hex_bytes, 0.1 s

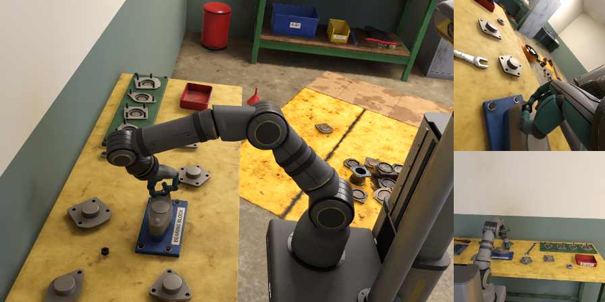R -75 771 864, 3 100 2, 86 -3 51, 5, tips 14 26 90, 16 51 92, 6 36 58. Base. Camera 836, 6 58 81, 99 -11 0

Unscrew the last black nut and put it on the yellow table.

80080080080180771AFFF8008008008008008008008007EB800800800
